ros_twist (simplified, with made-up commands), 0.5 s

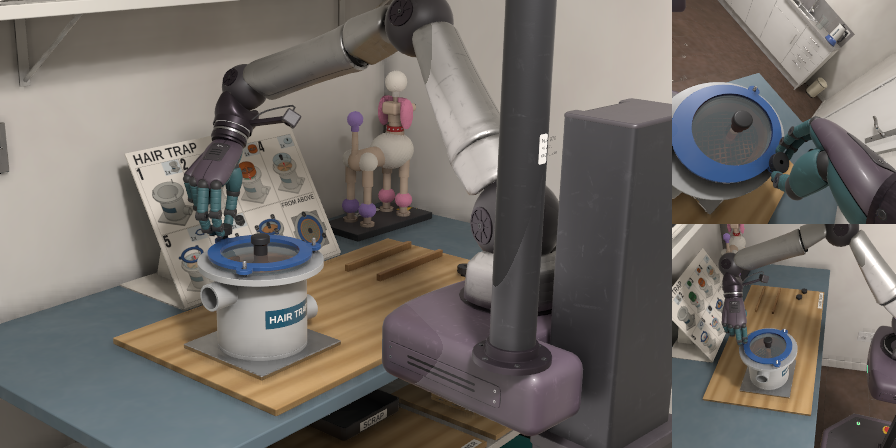R 579 96 197, 0 -1 -100, -39 92 -1, 21, tips 14 27 124, 23 64 125, 7 63 124, -10 41 58, -21 40 53. Base. Camera -713 1014 685, 71 -64 -29, -67 -74 0

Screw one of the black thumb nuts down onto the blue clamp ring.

twist: {linear: {x: 0.000, y: -0.002, z: -0.001}, angular: {x: 0.00, y: 0.00, z: -2.00}}
gripper: {position: 0.007}
thumb: {thumb_x: 0.003, thumb_y: 0.002, thumb_z: 0.001}
index: {index_x: 0.002, index_y: 0.002, index_z: 0.001}
middle: {middle_x: 0.000, middle_y: 0.000, middle_z: 0.000}
ring: {ring_x: 0.001, ring_y: 0.003, ring_z: -0.002}
little: {little_x: -0.001, little_y: 0.002, little_z: -0.002}
cmd_vel: {linear: {x: 0.000, y: 0.000}, angular: {z: 0.000}}
